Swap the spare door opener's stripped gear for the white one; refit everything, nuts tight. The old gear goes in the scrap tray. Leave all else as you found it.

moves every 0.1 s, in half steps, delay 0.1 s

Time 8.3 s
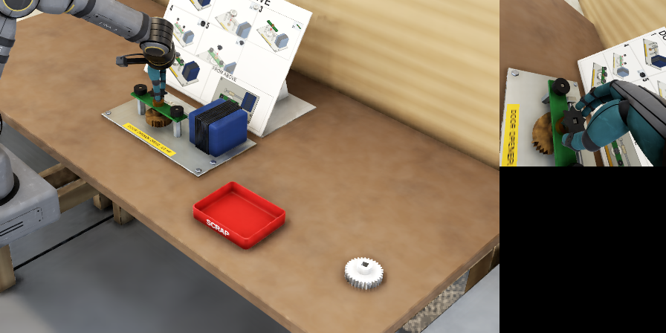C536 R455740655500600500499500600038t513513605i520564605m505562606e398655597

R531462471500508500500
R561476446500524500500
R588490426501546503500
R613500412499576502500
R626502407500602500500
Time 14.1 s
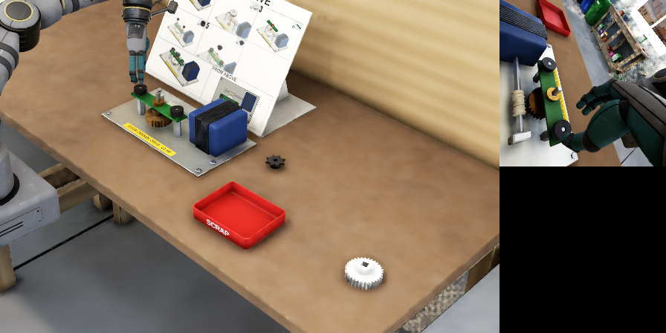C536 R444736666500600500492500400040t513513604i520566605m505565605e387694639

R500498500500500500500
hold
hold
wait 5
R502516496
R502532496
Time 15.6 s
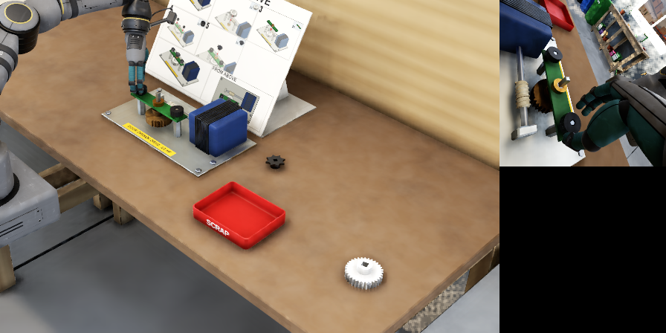C536 R443744666500600500492500400036t513515604i520564605m505563605e385696639

R501508498t500504500i500496500m500495500
Ri500496500m500495500
Rt500499500i500496500m500495500
Rt500498500i500496500m500495500
Ri500496500m501500500
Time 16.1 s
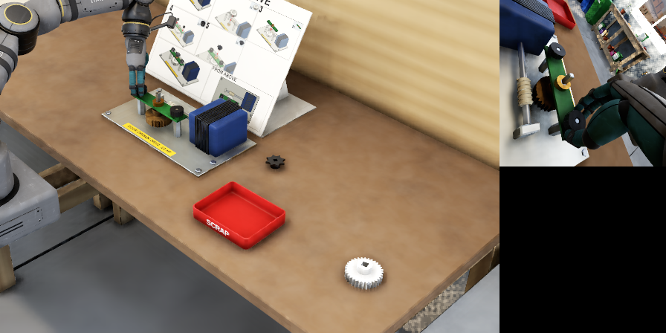C536 R443746666500600500491500400026t513517604i520557605m505555605e385697640

Rt500501500i500501500m500499500
R502500501500492500500t501508499i500498499m500497498
R502500501500454500500t501514498i499495499m499494498
R503500499502408501500t501512498
R503498499502372501500i499494499m500493498e370454487
R504498497500356500500t500512497i499493498m500492497
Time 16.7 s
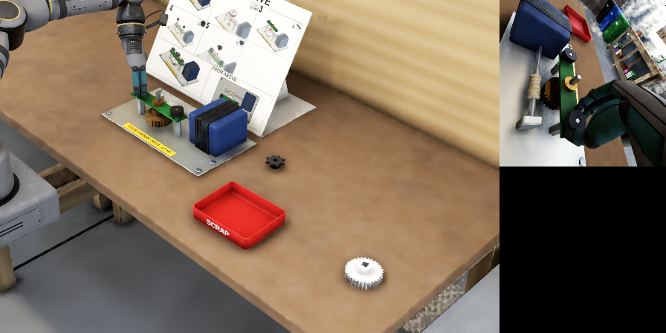C536 R443746666499600501522501403023t513520604i520557605m505555605e379694640

R504498497499354497500t500513497i499492498
R503498499499352497500t500515496m500491497
R503498499501354498500m500492497
R503498499501354498500
R504500497501354498500
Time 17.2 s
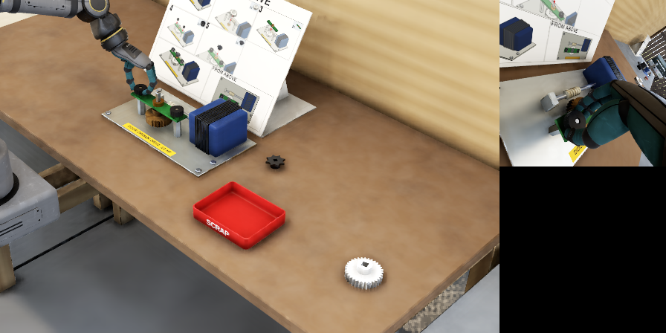C536 R444746666499600500596501472023t513520604i520556605m505554605e356679630

R501502498500358500500
R501500498501382498500
R500498500503408499500
R500498500503428499500t497515496i499492498
R501498498502436501500
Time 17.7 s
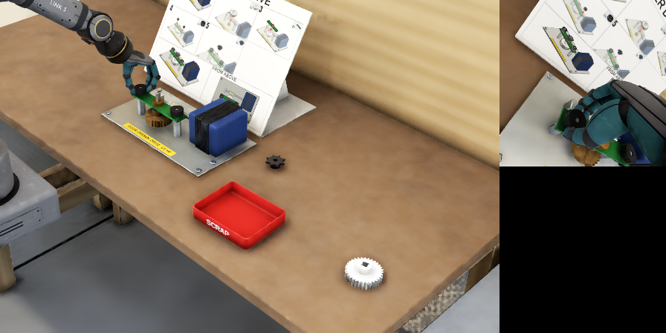C536 R444746666500600499582501557022t515520604i520556605m505554605e373655608

R501498498500438500500
R501498498500436500500
R503498499502434501500e559502463
R503498499502432501500
R503498499502426501500
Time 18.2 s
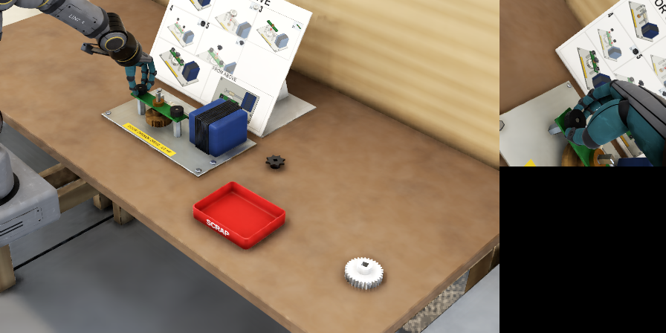C536 R444746666500600499548501588022t513521604i520557605m505555605e390652596

R502498501501404503500
R502498501501380503500
R502498501501362503500
R500498500504356502500
R500498500502354501500
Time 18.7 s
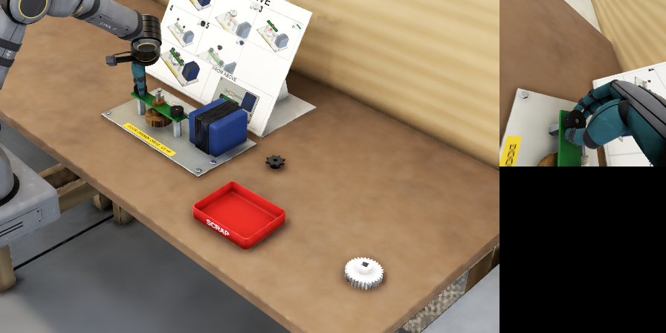C536 R444746667501600499471501596023t513520604i520556605m505554605e403657596

R501498498501354503500
R501498498499354502500
R501498498499356502500
R501498498500356500500
R501498498500362500500
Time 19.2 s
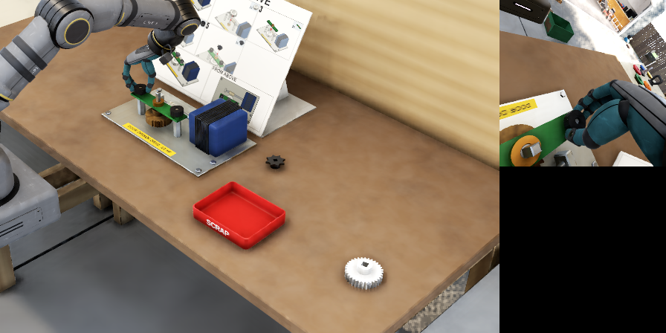C536 R443746667500600500402500521023t513520604i520556605m505554605e418675607

R501498498500402500500
R501498498499448502500
hold
hold
Rt498510497i499494498m500494498
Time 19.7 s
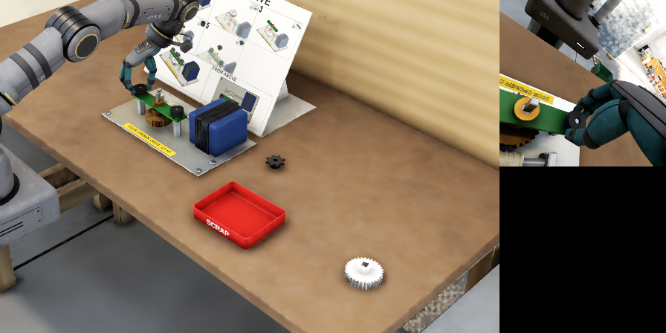C536 R443746667499600500405499468023t513520604i520556605m505554605e419688618

Rt498507499i499496499m500496499
Rt499503500i500499500m500498500
R503496499500508500500t501500500i500501500m500501500
R503492499500546500500t500499500i500501500
R503488499500592500500t500498500i500502500m500502500
R503484499500628500500t500498500i500502500m500502500e490406427
R503484499500644500500t500496500i500505500m500506499
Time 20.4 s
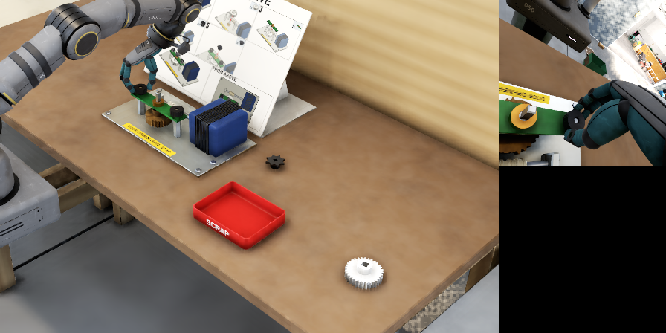C536 R443745667500600500401500488027t513518605i520558606m505557606e420684614

R503488499499648502500t500497500i500504500m500506499
R504494497499648502500t500499500
R504498497499646502500m500501500
R505500496500646500500
R503500495500646500500
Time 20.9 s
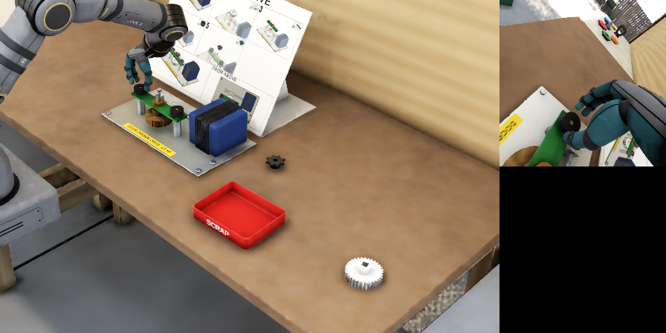C536 R444743667500600499441500581035t512515605i520563606m505563605e410663599

R503500495500644500500
R501498494501626498500
R500498496501604498500
R501498498501586498500
R500500500500578500500
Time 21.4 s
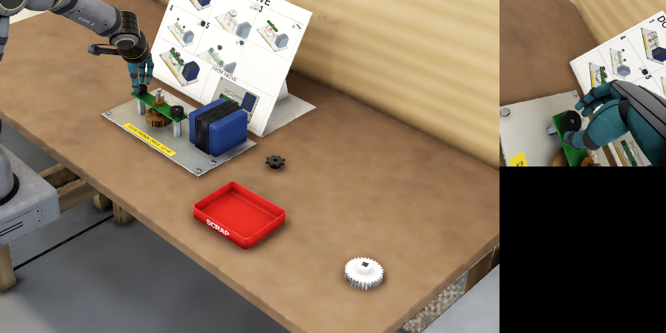C536 R444743666499600499534501594034t513516605i520563606m505562605e393653594

R499500502500574500500
R499500502500572500500
R502498501501570498500e433510547
R503498499499576497500
R504498497499598497500
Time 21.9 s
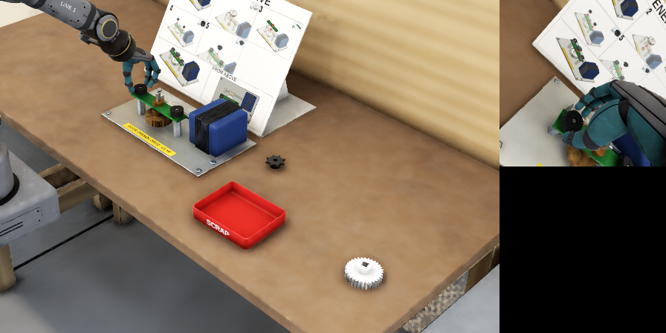C536 R444744666498600500578501563034t513516605i520563606m505562605e381652601

R503496499497622496500
R502494501497638496500
R499494502497644496500
R497498501498646499500
R497502501498646499500
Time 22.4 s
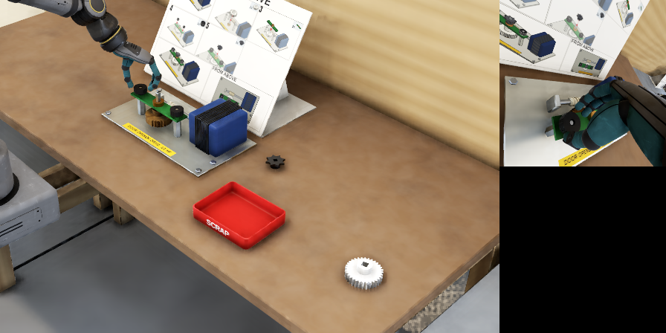C536 R444743666499600501598501483034t513516605i520563606m505562605e364664620

R498506499497646501500
R498510499497646501500t500504500i500496500m500497500
R498514499499646502500t500506500i500494500m500495500
R498516499498634504500i500494500
R499512497498594504500t500505500i500494500m500495500
